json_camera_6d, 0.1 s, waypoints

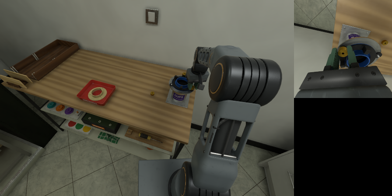R 252 -66 712, 2 63 77, -100 7 -3, 25. Base. Head -2 50. Camera 661, 0 -64 -77
{"arm": {"position": [0.252, -0.066, 0.712], "rotation": [0.076, 0.770, -0.633, -0.997, 0.070, -0.035], "gripper": 0.025}, "base": [0.000, 0.000, 0.000], "head": [-0.035, 0.873]}

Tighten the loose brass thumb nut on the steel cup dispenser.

{"arm": {"position": [0.252, -0.067, 0.712], "rotation": [-0.401, 0.712, -0.576, -0.916, -0.302, 0.264], "gripper": 0.012}, "base": [0.000, 0.000, 0.000], "head": [-0.032, 0.873]}
